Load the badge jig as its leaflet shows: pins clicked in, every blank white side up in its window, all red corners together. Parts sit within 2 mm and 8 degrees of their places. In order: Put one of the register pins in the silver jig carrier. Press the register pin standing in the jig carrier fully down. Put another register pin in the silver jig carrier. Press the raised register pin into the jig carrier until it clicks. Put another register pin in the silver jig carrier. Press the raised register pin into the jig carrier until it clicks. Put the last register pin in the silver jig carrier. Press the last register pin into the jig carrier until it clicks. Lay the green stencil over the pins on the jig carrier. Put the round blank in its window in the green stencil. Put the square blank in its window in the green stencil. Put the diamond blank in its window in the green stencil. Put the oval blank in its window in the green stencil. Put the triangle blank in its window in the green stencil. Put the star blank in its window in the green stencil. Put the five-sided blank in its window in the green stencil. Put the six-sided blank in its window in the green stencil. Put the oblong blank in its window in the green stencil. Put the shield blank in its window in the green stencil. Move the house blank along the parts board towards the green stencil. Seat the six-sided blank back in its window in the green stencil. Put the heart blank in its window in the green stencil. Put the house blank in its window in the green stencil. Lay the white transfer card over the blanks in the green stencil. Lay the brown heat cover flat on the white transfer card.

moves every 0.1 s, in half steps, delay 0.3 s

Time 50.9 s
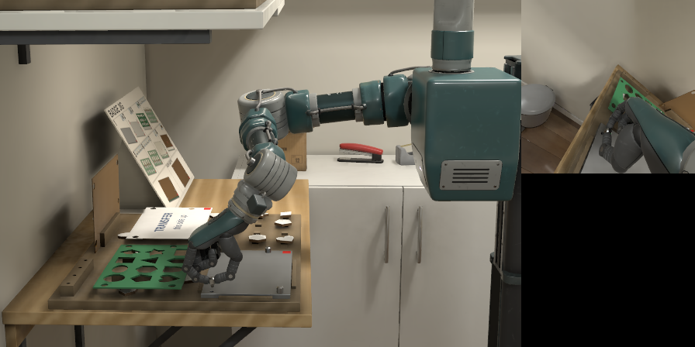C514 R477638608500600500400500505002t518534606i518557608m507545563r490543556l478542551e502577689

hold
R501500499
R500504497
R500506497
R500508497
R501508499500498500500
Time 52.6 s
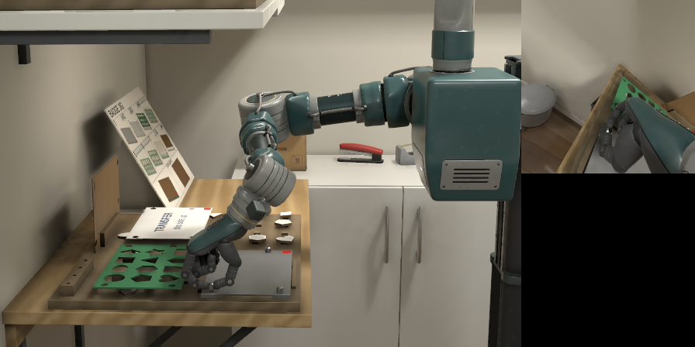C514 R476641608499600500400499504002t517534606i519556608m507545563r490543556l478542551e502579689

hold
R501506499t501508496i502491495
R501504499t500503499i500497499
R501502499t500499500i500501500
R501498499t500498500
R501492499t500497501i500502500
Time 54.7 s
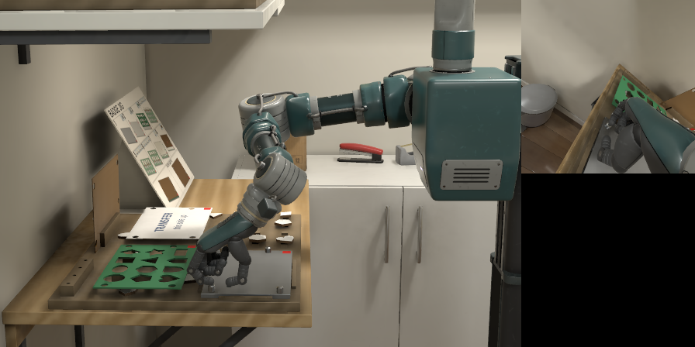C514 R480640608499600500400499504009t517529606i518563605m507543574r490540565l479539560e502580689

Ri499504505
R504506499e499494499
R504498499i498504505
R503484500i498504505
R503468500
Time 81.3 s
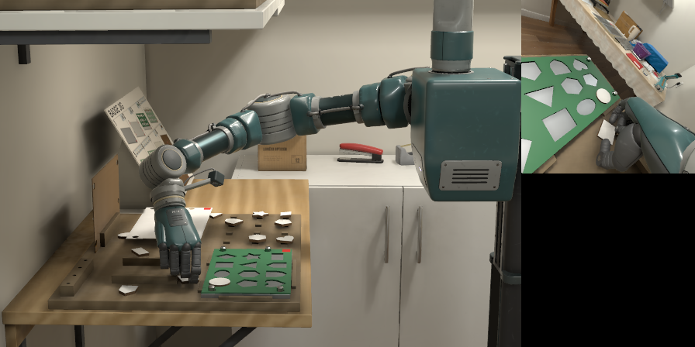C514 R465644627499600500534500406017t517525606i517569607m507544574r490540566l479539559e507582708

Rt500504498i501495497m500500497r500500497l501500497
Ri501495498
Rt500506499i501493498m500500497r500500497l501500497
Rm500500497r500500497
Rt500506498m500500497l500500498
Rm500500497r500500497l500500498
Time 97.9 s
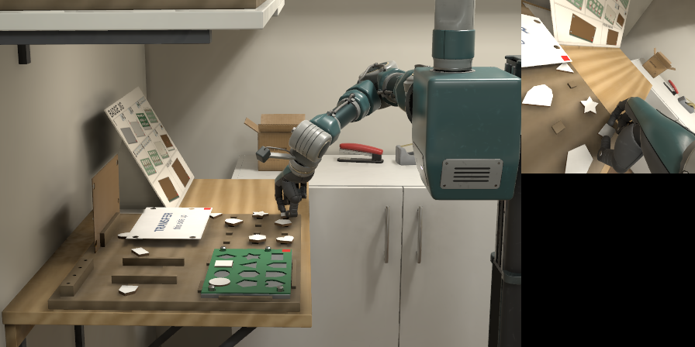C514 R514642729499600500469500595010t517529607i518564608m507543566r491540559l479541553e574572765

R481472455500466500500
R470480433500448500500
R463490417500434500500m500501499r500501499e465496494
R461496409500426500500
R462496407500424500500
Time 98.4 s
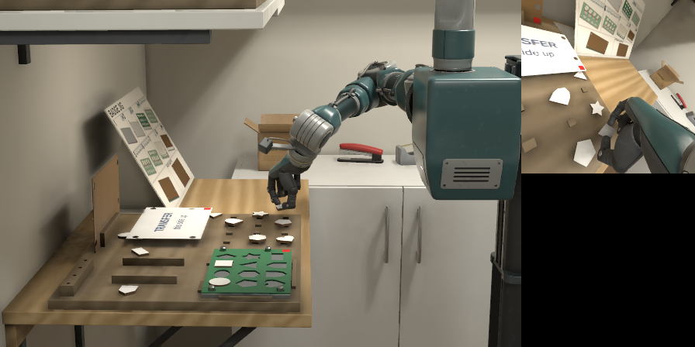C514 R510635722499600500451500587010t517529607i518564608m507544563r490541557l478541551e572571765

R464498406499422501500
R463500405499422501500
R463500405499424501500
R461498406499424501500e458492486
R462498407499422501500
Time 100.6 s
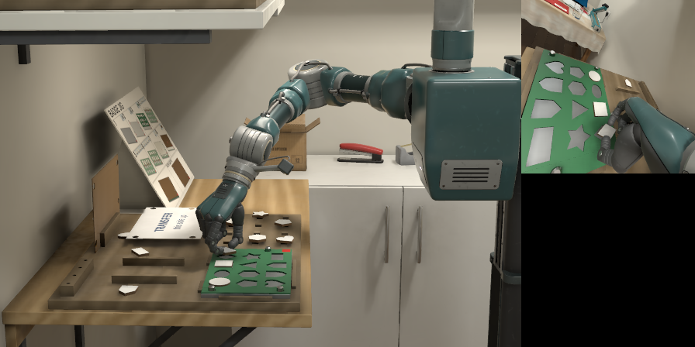C514 R481639654499600500439499421011t517529607i518564608m507545562r490542556l478542551e530568745

R503508497496502496500
R501508499
R501506499
R501504499
R503502497
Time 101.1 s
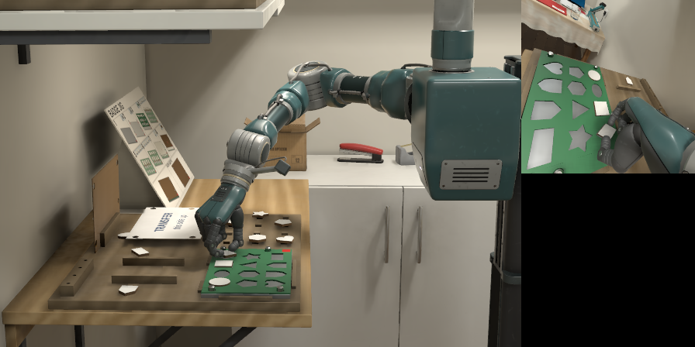C514 R481641654503600497437500422011t517529607i518564608m507545562r490542556l478542551e530569745

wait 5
Rt500503499i500497499
Rt499500500i500499500
Rt500499500i500501500
Rt500498500i500502500
Rt500497500i500503500
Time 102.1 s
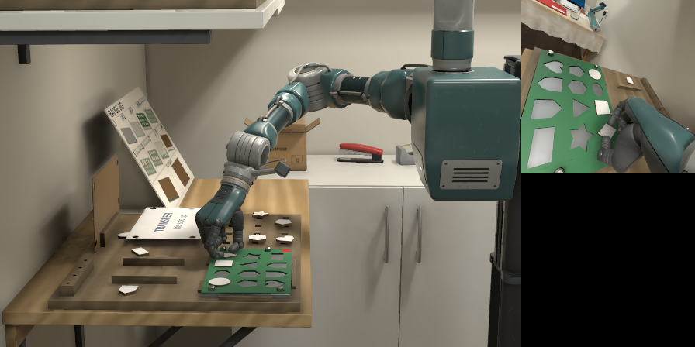C514 R481641654503600497437500422011t517529607i518564608m507545562r490542556l478542551e530570745

Rt500497500i500504500m500500501r500500501l500500501
Ri500504500
Ri499504500
hold
hold
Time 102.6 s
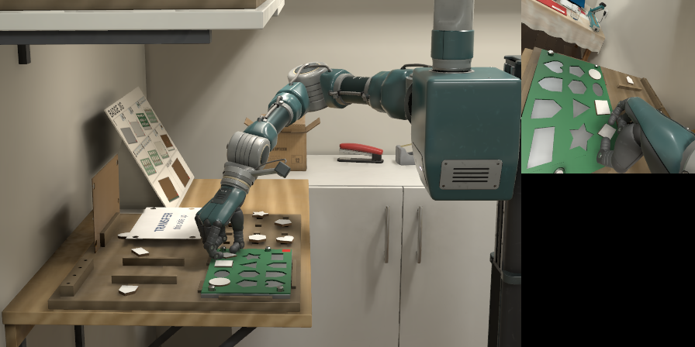C514 R481642654503600497437500422015t517526607i518566608m507545562r490542556l478542551e530570745

R500494497i500501500
R500488497
R501476499i500499500m500499503r500500502l500500501
R503464497m500498507r500500504l501497503
R503456497i500498500m500498508r500499504l501497504
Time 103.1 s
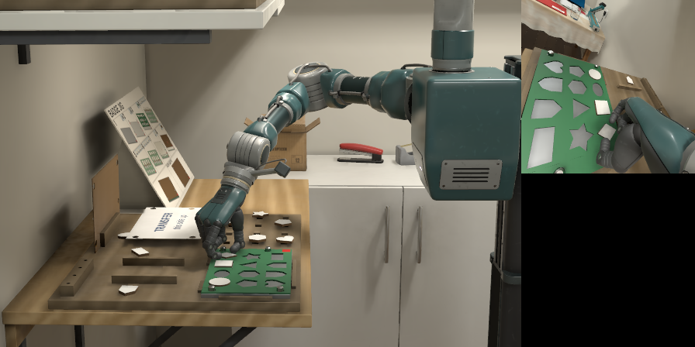C514 R481641654503600497437500422018t517525607i517570608m507545563r490542557l478542552e530569745

R503454497m500500507r500500502l500499502e504474502
R503462497r500498504l500500502
R503472497m500501503l500500502
R501484499
Rr500500502l500500502
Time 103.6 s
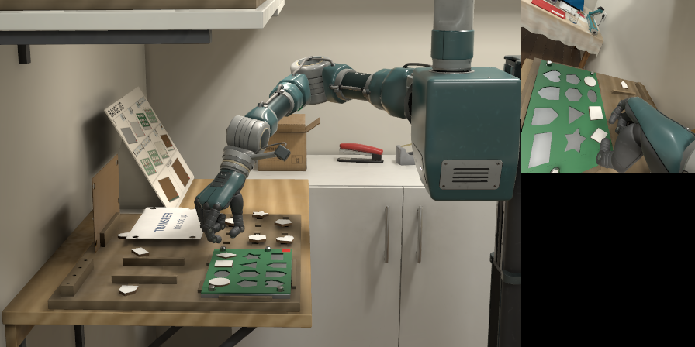C514 R481632654503600497437499422016t517525607i517569608m507543571r490541561l479539555e531565746

R500498497
R502498496l501500502
Rr500500501
Rt504502501i499503502m500499501
Rt525515502i499517509m499501516r500499504l500500502
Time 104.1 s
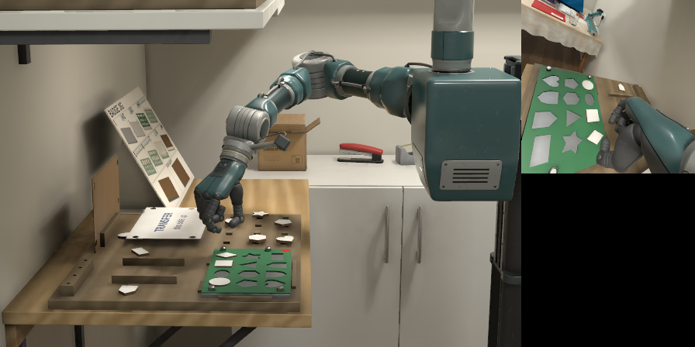C514 R481628654503600497437500422016t517525607i517568608m507544574r490540565l478539558e531563746

Rt543534495i501544508m497526544r498509534l499500515
Rt545551482i504561495m497579545r493550554l492520540
Rt524558469i509556481m499600517r492594534l483562538
Rt497551468i509532481m501585484r494597499l482578514
Rt488531479m501542476l486561491
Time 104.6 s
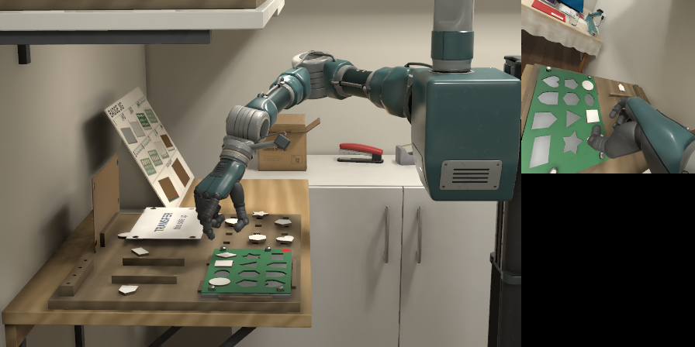C514 R481628654503600497437500422015t550545608i516598619m505553606r490540585l479538568e531563746

Rt492512491i503502498m500512490r500521484l496522490
Rt497498504i502493507m500480514r501494504l498504497
Rt494489513i502483515m500420518r503446522l503478512
Rt485482518i503478517m501392481r506403498l512438504
Rt477480517i502477515m501415444r507407456l518424473
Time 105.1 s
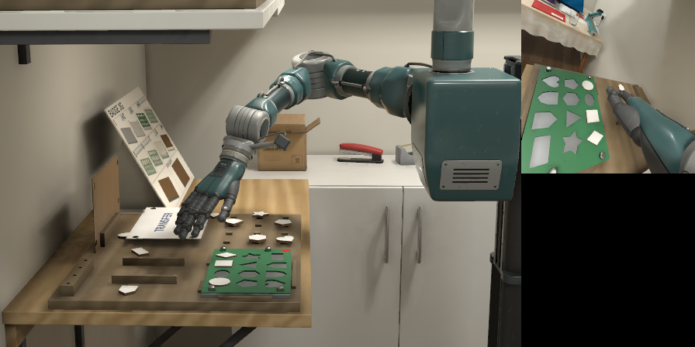C514 R481628654503600497437500422029t559602574i526641599m504651604r482643600l460615592e531563746

Rt481486508m501463446r509447441l514445455
Ri500490505r503488458l507482459
Rt496498500m500500493r499499488l503500481
Rt499498500m500501495r499501494l501501493
R498500504500502500500t500499501
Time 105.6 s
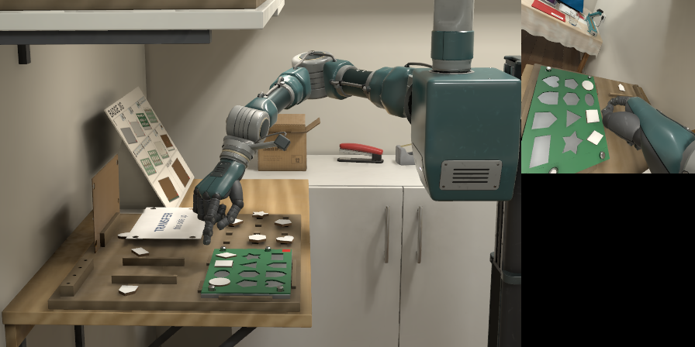C514 R481628654503600497437500422000t535580595i529613620m505539570r491537568l477536567e531563746

R492500515500504500500t500499500
R480498534500506500500t499499500r500500499
R466498558501510501500
R453498577501514501500
R444498593501516501500e534498523
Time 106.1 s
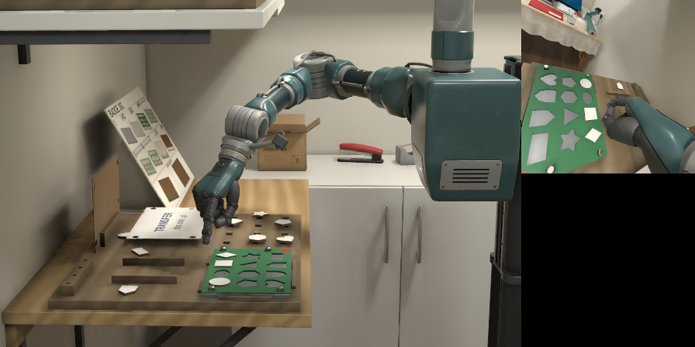C514 R480628657503600497436500424000t533579595i529610622m505540564r490538559l478537555e532563746

R439496600501518501500
R438494602504518502500
R438496602504518502500
R437496603503520503500e508506506
R438498602503520503500e501500501
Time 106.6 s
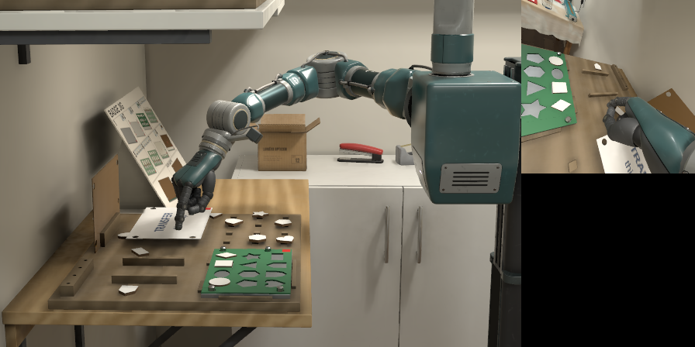C514 R465627680502600497426499433000t532578594i529610622m505540564r490538559l478537555e540563752

R438496602503518503500
R443500595504516502500
R447504585503516500500
R460512566501512501500
R475518541501508501500
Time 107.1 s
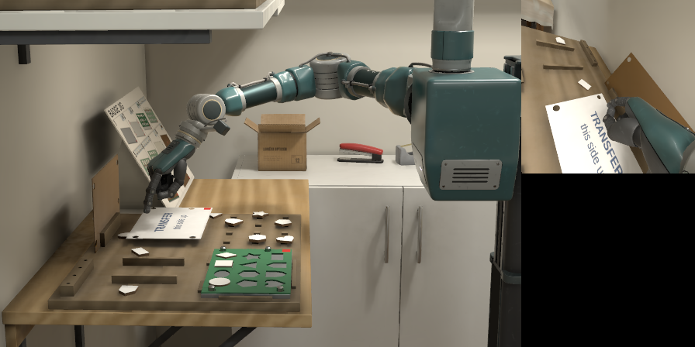C514 R448627708500600499415499447000t532578594i529610622m505540564r490538559l478537555e542564754

R489520521
R497516506501502501500
R500510500
hold
R503500497
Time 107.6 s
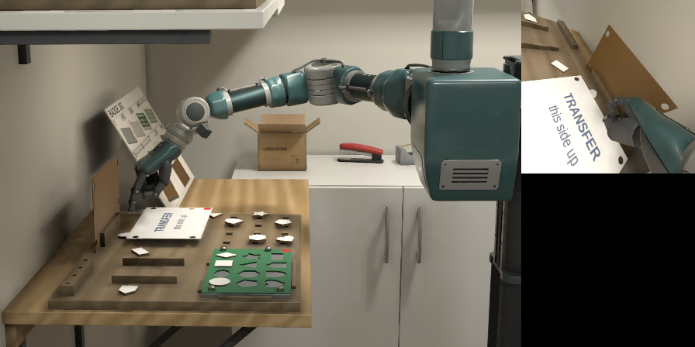C514 R440631721500600500411500454000t532578594i529610622m505540564r490538559l478537555e539568752

hold
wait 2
R503506497
R503514497501500501500
R503522497
R503522497
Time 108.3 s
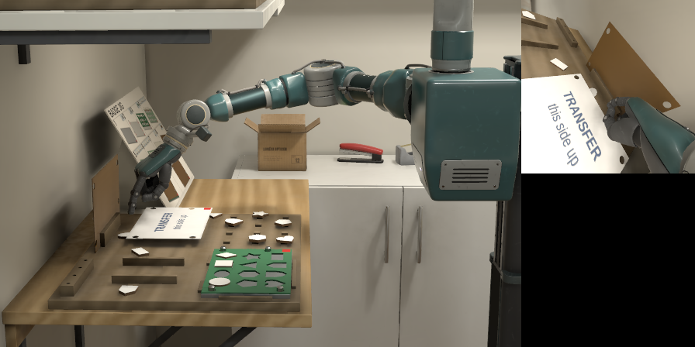C514 R440632722500600500411500454000t532578594i529610622m505540564r490538559l478537555e539568752

R509516498e500500500
R516508497
R521502497
R524500497
R521496497
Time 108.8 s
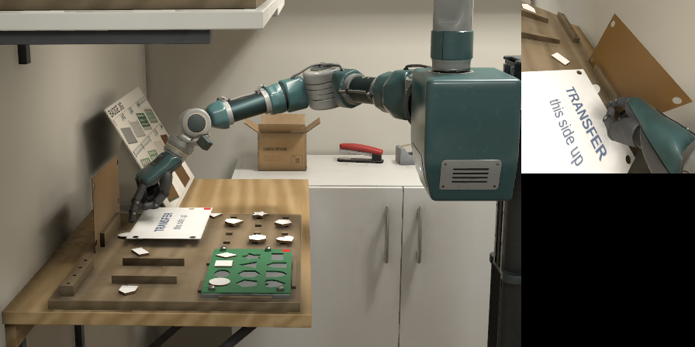C514 R440637722499600500411500454000t532578594i529610622m505540564r490538559l478537555e539570752

R517494495
R509490498
R503482497
R501470499500502500500
R507462499500506500500
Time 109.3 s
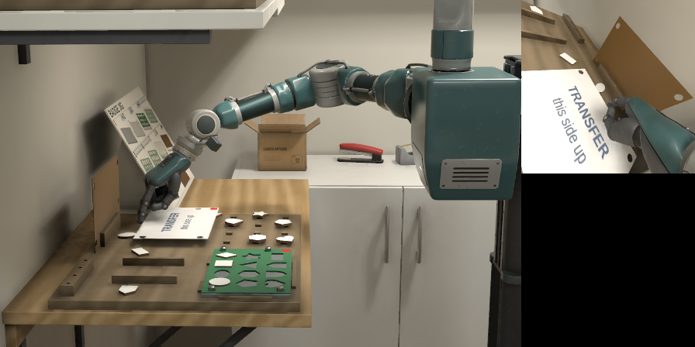C514 R445637721499600500411499454000t532578594i529610622m505540564r490538559l478537555e543569754

R524462506500516500500
R543468509501526499500
R557474513500536500500
R563476513500540500500
R566480516500542500500
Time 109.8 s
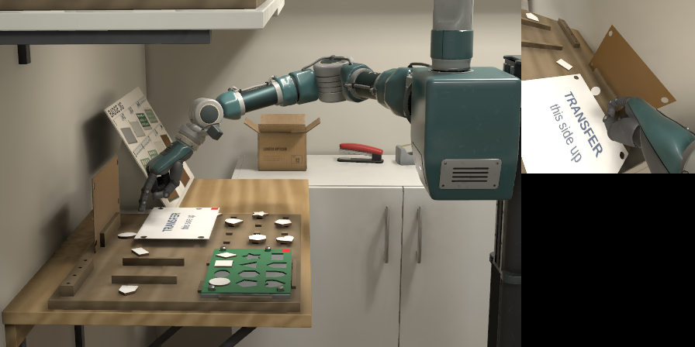C514 R447630722499600500409499459000t532578594i529610622m505540564r490538559l478537555e546566756

R562480515500540500500
R550482511500534500500
R536486508500524500500
R520494501500512497500
R507498499500504497500
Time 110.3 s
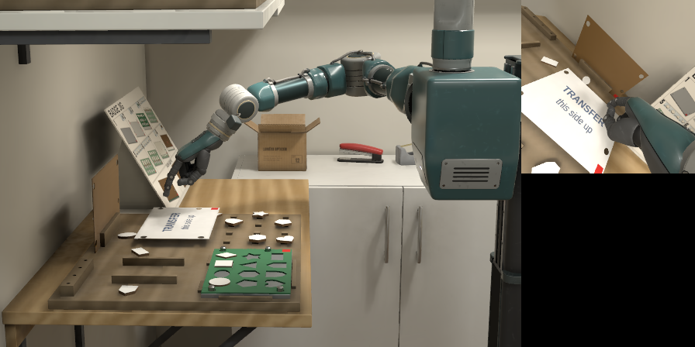C514 R463625726499600500400499493000t532578594i529610622m505540564r490538559l478537555e562564762

hold
hold
R503498497
hold
hold
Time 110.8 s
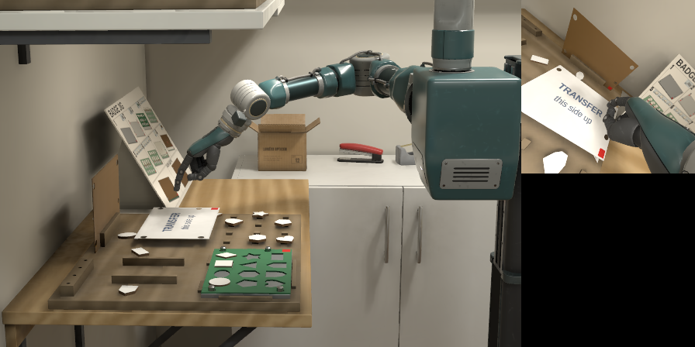C514 R468623728500600500400500505000t532578594i529610622m505540564r490538559l478537555e566565763

hold
Rt501499502i499500500
Rt499485515i495499501m500500502
Rt494456531i491497502m501501505r500500502l500500501
Rt489429529i491496502m501501506r500501503l501500501
Rt487431516i492496502m501502507r500502506l501501504
Rt487448500i494498500m500503506
Rt492472495i496499500m500502504
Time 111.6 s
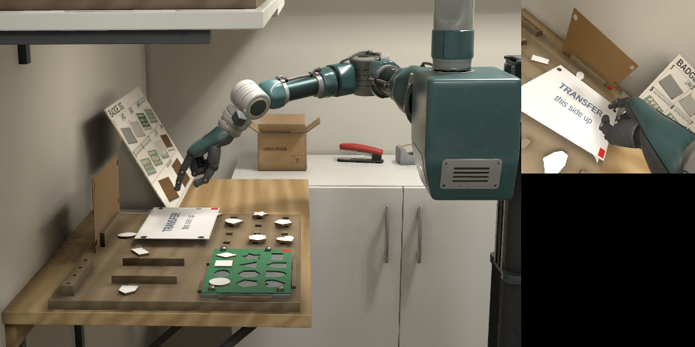C514 R468623728500600500400500505006t530554617i523609623m506541567r490538560l478537555e566565763

hold
Rr500501501l500501501
hold
hold
R493500490499508501500t500508502i500498501r500500501
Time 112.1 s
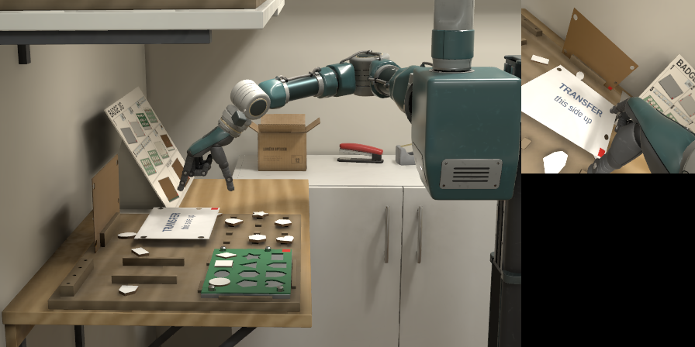C514 R468623728500600500400500505070t516489623i515604624m506543574r490540565l479538559e566565763

R480504481499520501500t500514502i500492501
R459510467496536501500t500516500i500488501e436490480
R442514453491550502500t500513495i500488497e412486468
R425516441490562504500t499511489i500489492e388488450
R417520432491572505500t500511484i500488485
R415520429491576508500t501509487i501489485
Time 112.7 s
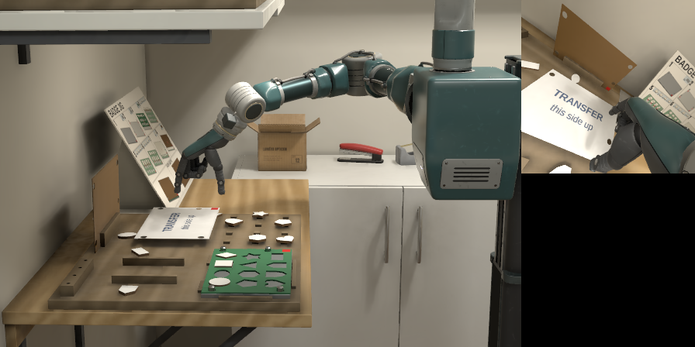C514 R463624724499600498402500519055t516500625i515596626m506543574r490540566l478539560e559564761

R415520429491576511500t501511492i501490490
R420522435492572510500t500506498i500499500
R428526438495566510500t500505499i501495499m500500499r500500499l501500499e405522389
R446526452497550508500t500500499i501497499m500500501r499500500l501500500
R465524467498534507500t500502499i500499497r499500500
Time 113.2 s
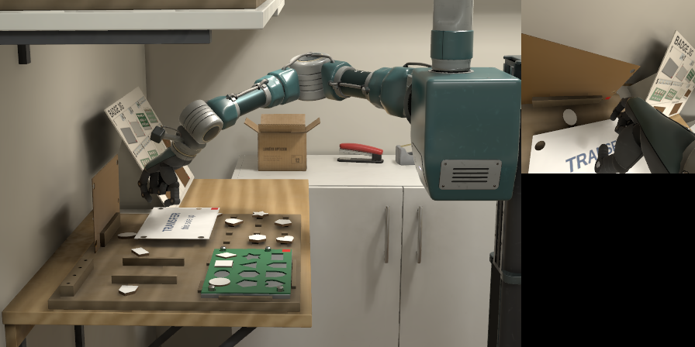C514 R441629707490599491432500574028t516517608i516577608m506543574r490540566l478539560e527564742

R484520485498518504500i500498499m500500501r500500501
R496514493t500502499i500495498m500500499r501500499
R500506497501502501500t501508498i502488496m500500497r501500497l500500498
Rt501500500i500499500m500500499r500500499l500500499
Rt501506499i501497500m500500499r500500499l500500499
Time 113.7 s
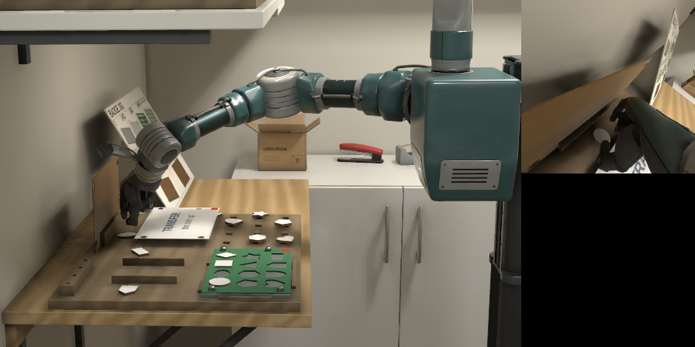C514 R427636696482598494467500594022t516522606i516574607m506543575r489540566l479539560e511570721

Rt500497501i499505503m500500502r500500502l500500501
hold
hold
hold
hold
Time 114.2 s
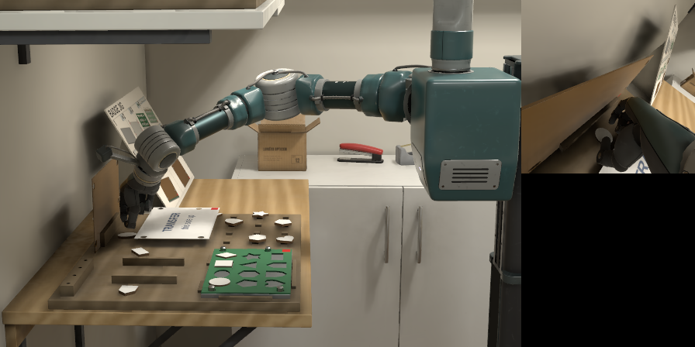C514 R427637696481598494468500595013t517527605i518567606m506543573r490540565l479539558e511570721

R504508499500498500500
R504518499
R504524499499498499500
R501522499
R501516499500498500500
R503510497
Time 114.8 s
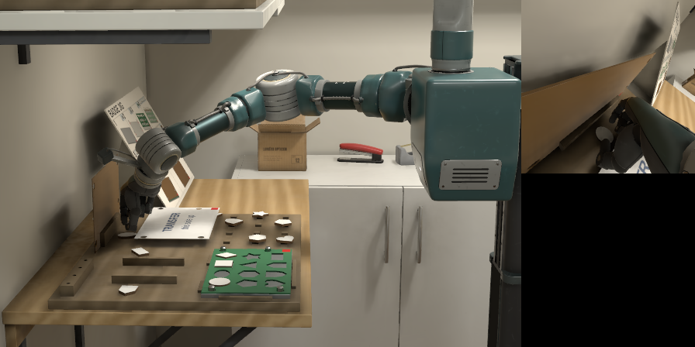C514 R427639696481598494467500594018t517524606i517570608m506543574r490540566l479539559e511571721

R503506497
hold
hold
hold
Rt501505500i501495500
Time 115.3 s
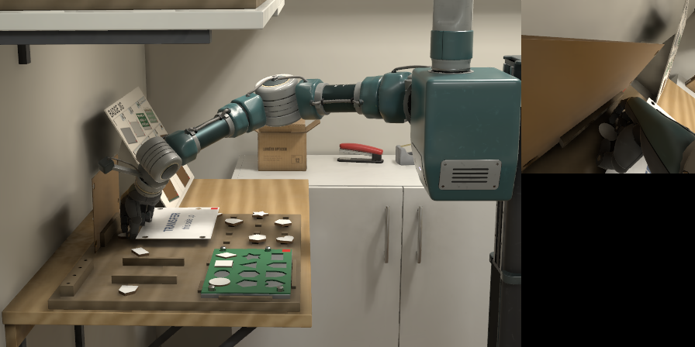C514 R427644696482598493466500594018t517524606i517570608m506543574r490540566l479539559e511574721

hold
Ri500495500
Rt500501500i500497500
Rt499499500i500498499m500500499
Rt500502499i501496498m500500497r500500498l500500498
Rt500502499r500500497l501500497
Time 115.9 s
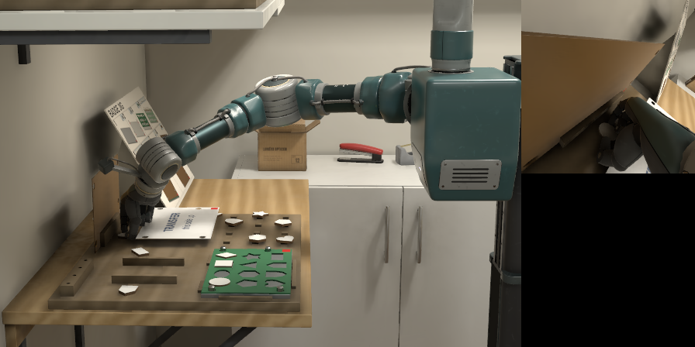C514 R427644696482598493466500594013t518527606i517566608m506543574r490540566l479539559e511574720

Rt500504499i500496499m500500497
Rt500504498i500495498m500500497r500500497l501501497
Rt500505498i501494498m500500497r500500497
Rm500500497l500500498
Rt500503499i501496499m500500497r500500497l500500498
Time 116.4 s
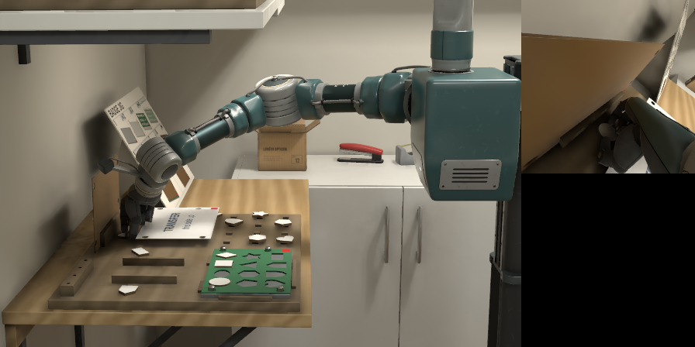C514 R427644696482598493466500594012t517527607i517565608m506543571r490540563l479539557e511574720

Rr499501498l500501499
R501498499m500501499
R501494499r499502500
R501488499
R503482497
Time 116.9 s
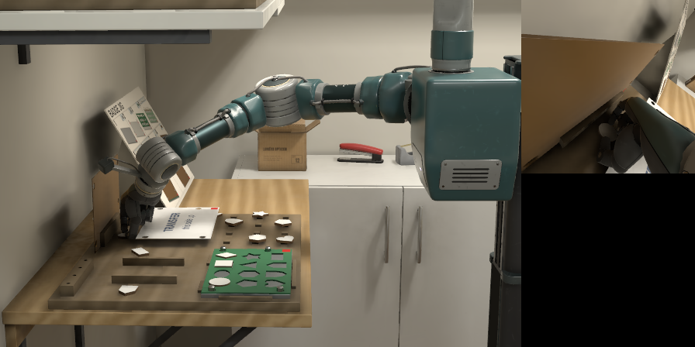C514 R427643696482598493466500594012t518527607i518565608m506543567r490540559l479540554e511574720

R503476497
R503472497
R509470489500496500500
R520474477500490500500e502478509
R535480458500478500500e508478517
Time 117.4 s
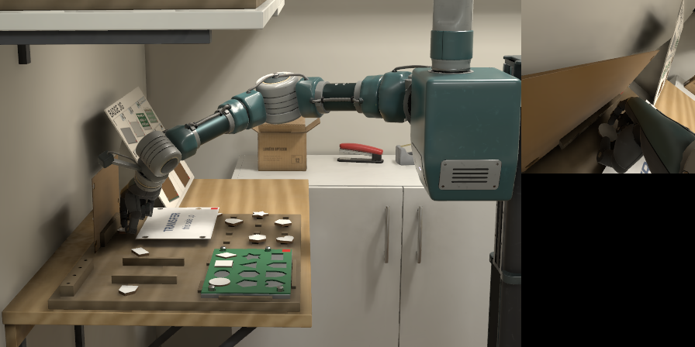C514 R427640697482598493466500594013t517527607i518565608m506544567r490542560l479541554e511572721

R551486438500466500500
R567492419500458500500
R576498405500452500500t500503498
R579498399500448500500i500495498r500500499
R579498397500446500500t500504498m500500499l500500499e503494506
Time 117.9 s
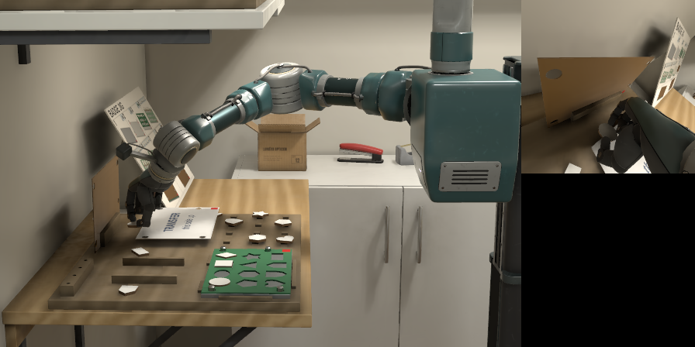C514 R435635686483598490448500586013t517527607i518565608m506544567r490542560l479541554e513568725

R580500398500446500500i501494498m500500498r500501498e499490496
R582500397499446499500t500505498m500500497r500501498l500501498e495496491
R582502397499446499500i501493497r500501498e492500488
R579498397499446499500m500501498r500501498e487498479
R576500402500448500500t500506497l500500499e484500474
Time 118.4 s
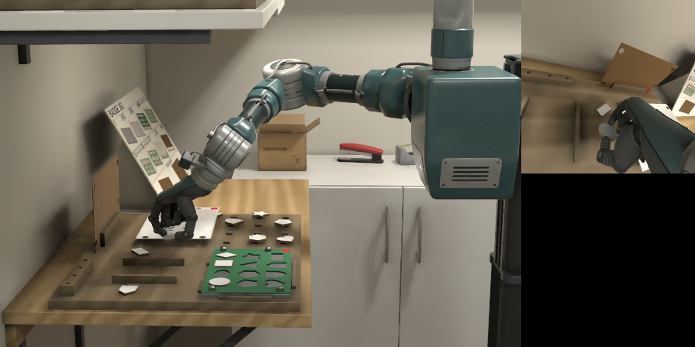C514 R456635659489598484415499552013t518527607i517565608m506544565r490542558l478541553e515566727

R571506412500454500500e484508474
R558512429500462500500e486512475
R539516451499474499500t500504498i501494498e490510480
R523516471499486499500t500502498i501496498m500499501r500500501l501500501
R511514488500494500500m500499502r500499502l501499502
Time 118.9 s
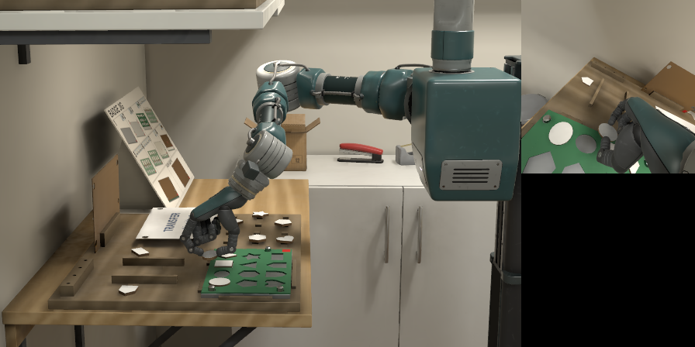C514 R476635634498598482400499509013t518527607i517565608m506545563r490543556l478542551e511566721

R503508494m500499503
Rr500499502
hold
R501500499
hold
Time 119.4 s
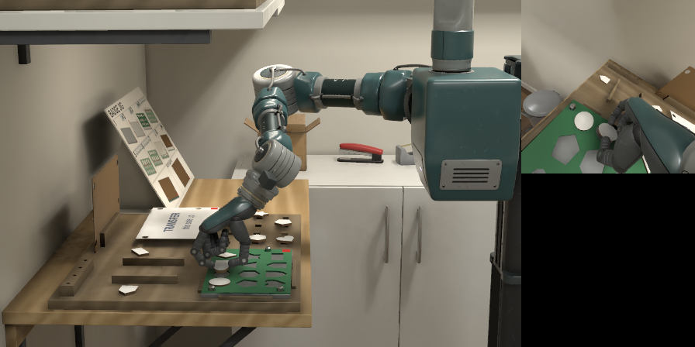C514 R480639629500598481400499499012t518527606i518566608m506544565r490542558l478541553e509568718

hold
R503502497499498499500
R503506497
R503508497497498500500
R503508497
R503508500500498500500
R500506500
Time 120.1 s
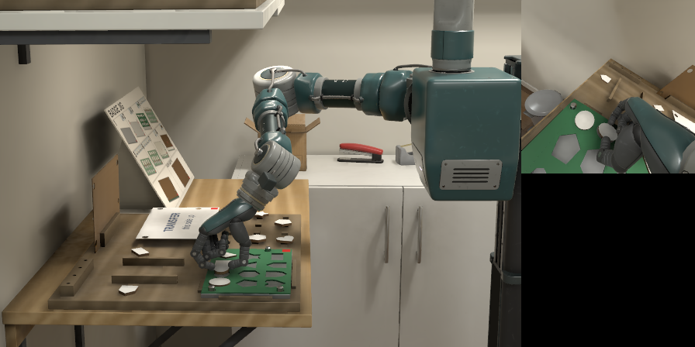C514 R480640629501598480400500498012t518527606i518566608m506544566r490542559l479541553e509569718

hold
R503502497
hold
hold
hold
